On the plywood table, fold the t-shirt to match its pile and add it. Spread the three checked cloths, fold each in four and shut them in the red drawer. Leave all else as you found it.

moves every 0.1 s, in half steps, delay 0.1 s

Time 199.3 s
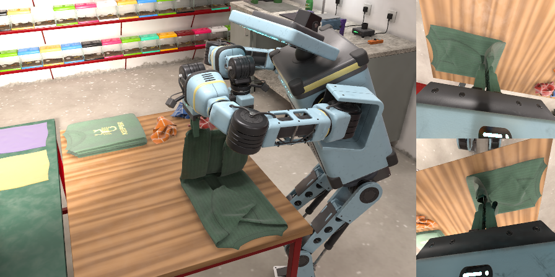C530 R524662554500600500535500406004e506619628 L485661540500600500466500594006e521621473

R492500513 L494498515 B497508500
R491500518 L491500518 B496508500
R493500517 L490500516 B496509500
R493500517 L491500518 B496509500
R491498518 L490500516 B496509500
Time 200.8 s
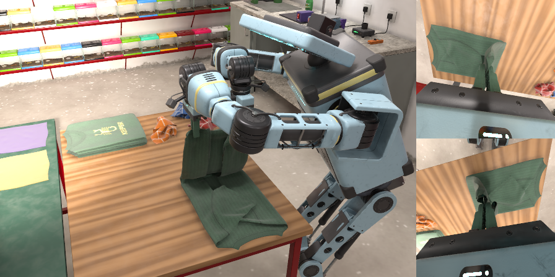C530 R524662554500600500535500406004e514621629 L485660539500600500465500594006e524620474

R492500513e503492516 L492500515 B497508500
R492500513e503494516 L492500513e496494515 B497507500
R494500513 L494500511e498492512 B497506500
R496498511 L496498511 B497506500
R496500511 L496500511 B498505500
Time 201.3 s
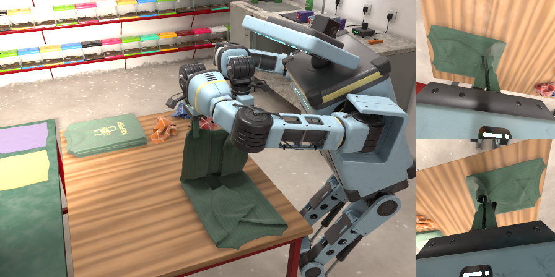C530 R524662554501600500535500406004e516621629 L485660539500600500465500594006e524620474

R495500509 L495500507 B498504500
R495500507 L495500507 B499504500
R497500505 L497500507 B499503500
R498500502 B499502500
L498500502
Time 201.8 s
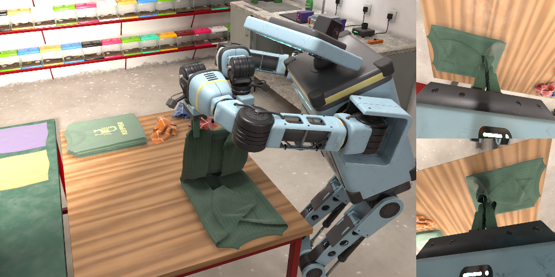C530 R524662553500600500535500406004e517621629 L485660539500600500465500594006e525619474

hold
hold
hold
hold
hold
hold
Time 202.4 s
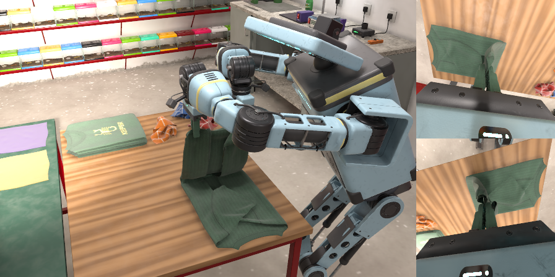C530 R524662553501600500535500406004e517621629 L485660539500600500465500594006e525619474

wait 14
R499500504 L497500507 B499500502
R496500511500502500500 L494500513500502500500 B498501505
R493500517500504500500 L491500522500504500500 B497503510
R489500522500506500500 L489500530500506500500 B495504513
R488500526500506500500 L484500535500506500500 B494504516
R487500533500508500500 L483498541500508502500 B493504519
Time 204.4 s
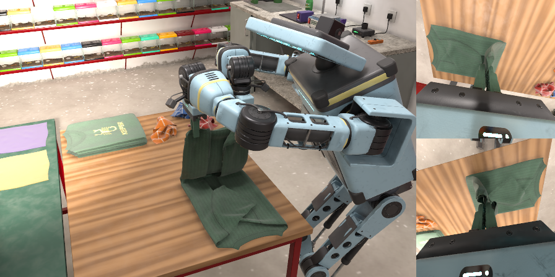C530 R524662553501600500535500406004e517622629 L485661539501600500465500594006e529620477

R486500537500508500500 L482498548500508502500 B492504521
R484500537500508500500 L482500548500508500500 B492505521
R486498535502508500500 L481500546500508500500 B492505520
R485498531502508500500 L481500542500508502500 B493505519
R487500529500506500500 L484500537500506502500 B494504517
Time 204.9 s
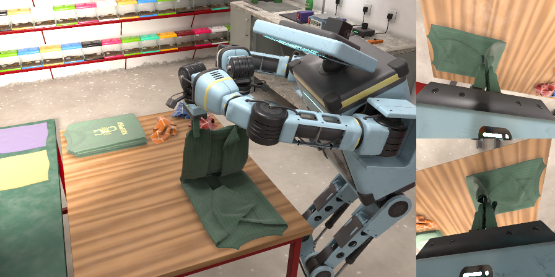C530 R524662553501600500535500406004e518623629 L485660539501600500465500594006e536619483

R490500524500504500500 L487500531500506500500 B495503515
R491500518500504500500 L488500524 B496502511
R494500511 L492500515 B497502507
R497500507 L497500507
hold
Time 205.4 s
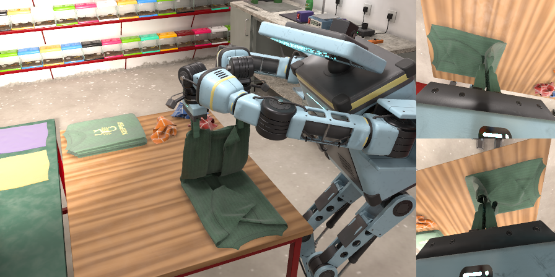C530 R524662553501600500536500407004e518624628 L486660538500600500464500593006e543619488

L498500500500502500500
hold
hold
hold
hold
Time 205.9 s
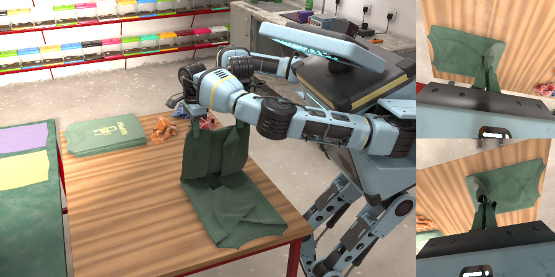C530 R524662553501600500536500407004e518624628 L485660538500600501465500594006e542619489

hold
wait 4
R503508493 L503506493
R506516485 L506516485
R510524474502500502500 L510526474502500502500
R515532467504500501500 L513532467504500501500
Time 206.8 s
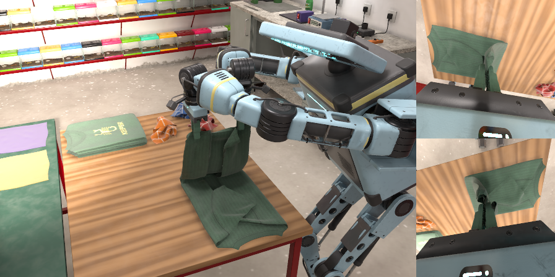C530 R525664551501600500536500407004e517625625 L486663536500600501465500594006e542621483

R518538463504500501500 L516538461504500501500
R516540461504500501500 L518540461504500501500
R515540459504500501500 L518540461504500501500
R517540459502500502500 L516540461504500501500
R518542461503500504500 L516542461
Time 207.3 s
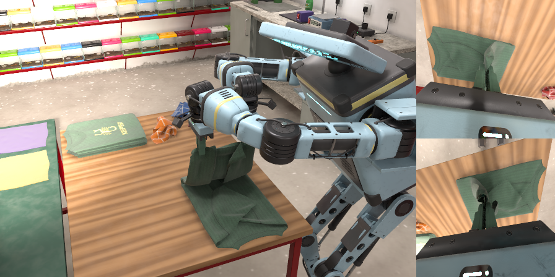C530 R529675540499600504535504407004e515629612 L490673526498600505465495594006e543629466

R516542461505500503500 L518542461504500501500e513520447
R516542461 L516542461
R515540459502500502500 L515540459504500501500
R515542459504500501500 L516542461
R516540461504500501500 L516540461504500501500
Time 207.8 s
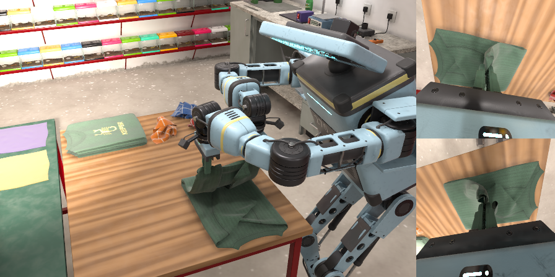C530 R534686529497600508535508407004e515634598 L495685515497600508465491593006e548636452

R516540461505500503500 L516542461504500501500
R516542461 L515542459504500501500
R514542461504500501500 L516542461504500501500
R514542461504500501500e512514451 L516542461504500501500
R516542461504500501500 L514542461504500501500e528518461
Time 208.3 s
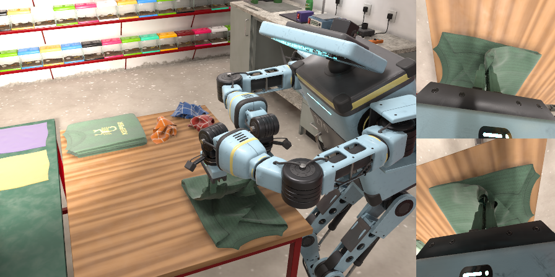C530 R538698519496599512535513407004e518640584 L499696504496599512466487593006e554643440

R516540461505500503500 L516542461504500501500
R516540461 L516540461504500501500
R515544459504500501500 L518544461504500501500
R515542459504500501500 L515540459504500501500
R515540459504500501500 L515540459504500501500
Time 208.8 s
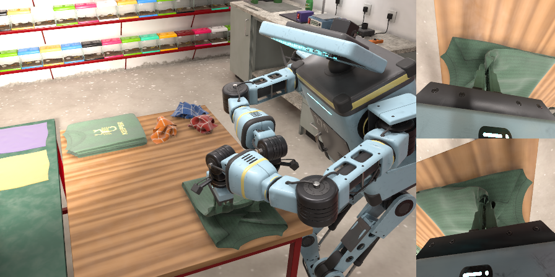C530 R542709508494598517534517408004e524645571 L503708493494599516466483592006e562649431

R514538461502500502500 L514538461504500501500
R514534465502500502500 L512534465504500501500
R512526474502500502500 L512526472
R507518481502500502500 L509518480502500502500
R503508491
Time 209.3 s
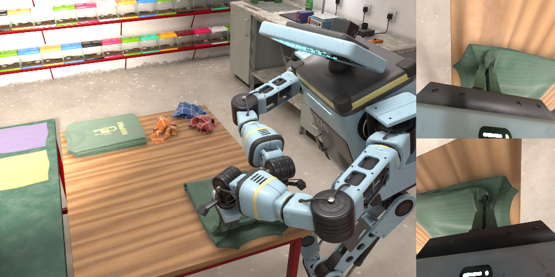C530 R545718499493598519534520408004e531650561 L506716484493598519466480592006e569653425

R502502498 L500502498
hold
L500500500
hold
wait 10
R500500498500500500510 L500500498500500500503
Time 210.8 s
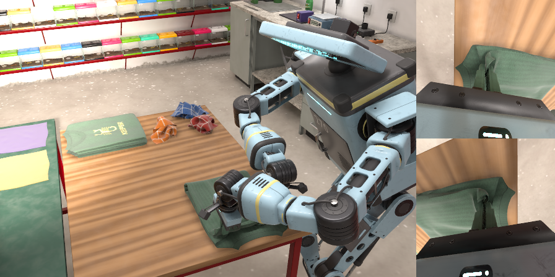C530 R546719498493598519534521408004e531650561 L507717483493598519466479592006e570653424

R501502496498500500517 L501502496498500498515
R506502487496500499500 L504502487493500497500
R511500478491500495500 L508500476489500498500
R514498461483500493500 L516498461483500495500
R516494453476500492506 L518494452478500491506e499478494
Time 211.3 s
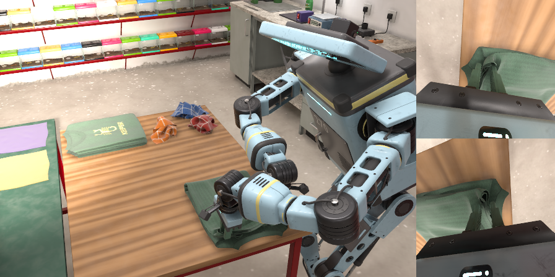C530 R547719493496599512534513407021e532652560 L509717478495599511466488593021e570651423

R513474467481498493500 L511474470483500493500e493472497
R505452491489498496505e484476513 L503452491489500496505e488470502
R499442504493500497500e481468517 L499442504491500497500
R497442509493500497503e481470519 L497444509493500497503
R493450517 L494450515
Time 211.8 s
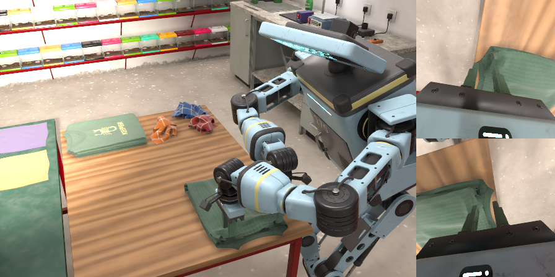C530 R549707489500600500535500406035e528647564 L510706475500600500465500594035e567644424

R490454524500500500503 L490456524500500498503
R488460535 L486460535
R483464543500500500503 L483464543500500500503
R480466552 L480466552
R477470559500500500503 L477470559500500500503
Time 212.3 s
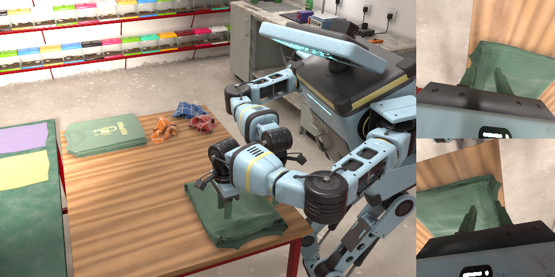C530 R545696500500600500535500406041e522642574 L506695485500600500465500594041e561639431

R476476563 L476476563
R476482563 L476482563
R480488552502500500500e484488549 L480488552e471488543
R486494535 L486494537
R493498517 L493496517
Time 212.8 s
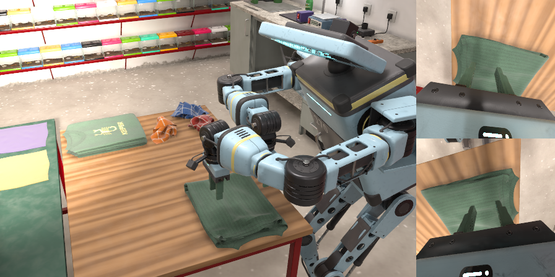C530 R540692514500600500535500406044e518639586 L501690499500600500465500594044e553637441

hold
hold
hold
hold
B503495495
B508487486
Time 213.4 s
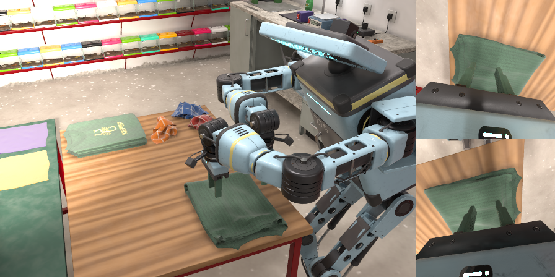C530 R539692515500600500535500406044e517639589 L500690500500600500465500594044e552637443

B512479476
B515474470
B517471467
B517471468
B515474471
